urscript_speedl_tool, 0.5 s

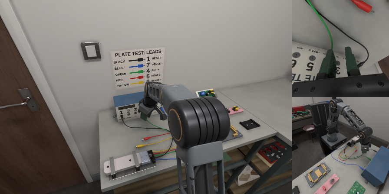R -2 494 542, -18 97 14, -59 0 -81, 22. Base. Camera 586, 0 56 83, 100 0 0

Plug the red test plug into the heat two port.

speedl(in_tool([0.076, 0.075, 0.003, -0.31, 0.00, -1.25]), a=5)
rq_move(194)
set_base([0.000, 0.000, 0.000])
